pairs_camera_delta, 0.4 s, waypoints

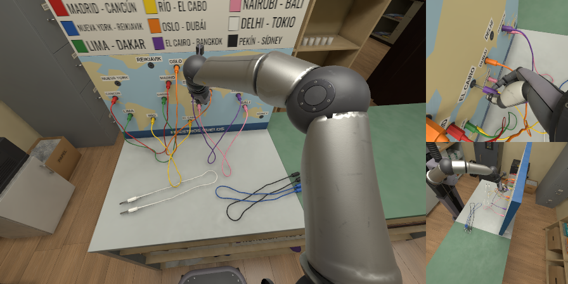R -71 -175 610, -60 -15 79, 70 39 60, 3, tips 14 28 104, 13 52 105, 5 37 53, -8 36 48. Base. Head -6 49. Camera 608, 0 -66 -75

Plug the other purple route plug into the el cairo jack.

position x=-1 y=-4 z=+3 rotation rx=+0.1 ry=+0.0 rz=+0.1 grip=-3 thumb thumb_x=+1 thumb_y=+6 thumb_z=-2 index index_x=+1 index_y=-6 index_z=-1 middle middle_x=+0 middle_y=+0 middle_z=+0 ring ring_x=+0 ring_y=+0 ring_z=+0 | base forward=+0 left=+0 turn_left=+0.0
